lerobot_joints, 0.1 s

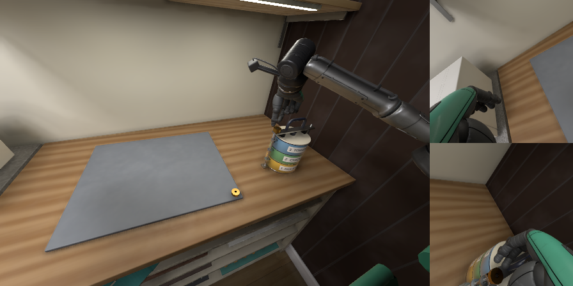R joints 96 74 -69 109 57 -105 80, 502 -413 228, 0 0 -100, 57 -82 0, 31, tips 15 24 124, 24 69 125, 6 69 125, -10 41 65, -22 39 59. L joints 100 84 -53 124 84 -97 46, 418 331 313, 0 0 -100, -98 -17 0, 96, tips 15 12 123, 21 -106 124, 4 -106 125, -13 -107 122, -28 -104 102. Torso joints 224. Base. Camera 150 -34 460, 74 -32 -59, -36 -93 5
{"right_j1.pos": 96.5, "right_j2.pos": 73.7, "right_j3.pos": -69.0, "right_j4.pos": 108.8, "right_j5.pos": 57.2, "right_j6.pos": -105.0, "right_j7.pos": 79.9, "right_grip.pos": 32, "right_thumb_x.pos": 15.0, "right_thumb_y.pos": 23.7, "right_thumb_z.pos": 124.1, "right_index_x.pos": 24.0, "right_index_y.pos": 69.3, "right_index_z.pos": 125.2, "right_middle_x.pos": 5.7, "right_middle_y.pos": 69.3, "right_middle_z.pos": 125.4, "right_ring_x.pos": -9.7, "right_ring_y.pos": 40.7, "right_ring_z.pos": 65.4, "right_little_x.pos": -21.5, "right_little_y.pos": 39.2, "right_little_z.pos": 59.0, "left_j1.pos": 100.3, "left_j2.pos": 84.4, "left_j3.pos": -53.4, "left_j4.pos": 124.3, "left_j5.pos": 83.6, "left_j6.pos": -97.3, "left_j7.pos": 46.3, "left_grip.pos": 100, "left_thumb_x.pos": 15.1, "left_thumb_y.pos": 12.0, "left_thumb_z.pos": 123.1, "left_index_x.pos": 21.1, "left_index_y.pos": -105.7, "left_index_z.pos": 124.2, "left_middle_x.pos": 4.0, "left_middle_y.pos": -106.2, "left_middle_z.pos": 125.3, "left_ring_x.pos": -12.5, "left_ring_y.pos": -106.9, "left_ring_z.pos": 121.6, "left_little_x.pos": -28.1, "left_little_y.pos": -104.5, "left_little_z.pos": 102.2, "t1.pos": 224.5, "forward.pos": 0.0, "left.pos": 0.0, "turn_left.pos": 0.0}

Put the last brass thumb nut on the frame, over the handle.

{"right_j1.pos": 100.5, "right_j2.pos": 69.4, "right_j3.pos": -68.6, "right_j4.pos": 109.7, "right_j5.pos": 60.9, "right_j6.pos": -103.3, "right_j7.pos": 72.0, "right_grip.pos": 32, "right_thumb_x.pos": 15.2, "right_thumb_y.pos": 24.1, "right_thumb_z.pos": 124.0, "right_index_x.pos": 23.9, "right_index_y.pos": 68.8, "right_index_z.pos": 125.2, "right_middle_x.pos": 5.7, "right_middle_y.pos": 68.7, "right_middle_z.pos": 125.3, "right_ring_x.pos": -9.7, "right_ring_y.pos": 40.7, "right_ring_z.pos": 65.2, "right_little_x.pos": -21.5, "right_little_y.pos": 39.1, "right_little_z.pos": 59.9, "left_j1.pos": 100.5, "left_j2.pos": 84.2, "left_j3.pos": -53.2, "left_j4.pos": 124.1, "left_j5.pos": 83.7, "left_j6.pos": -97.6, "left_j7.pos": 46.2, "left_grip.pos": 100, "left_thumb_x.pos": 15.1, "left_thumb_y.pos": 12.0, "left_thumb_z.pos": 123.1, "left_index_x.pos": 21.1, "left_index_y.pos": -105.7, "left_index_z.pos": 124.2, "left_middle_x.pos": 4.0, "left_middle_y.pos": -106.2, "left_middle_z.pos": 125.3, "left_ring_x.pos": -12.5, "left_ring_y.pos": -106.9, "left_ring_z.pos": 121.6, "left_little_x.pos": -28.1, "left_little_y.pos": -104.5, "left_little_z.pos": 102.2, "t1.pos": 222.9, "forward.pos": 0.0, "left.pos": -0.1, "turn_left.pos": 0.0}
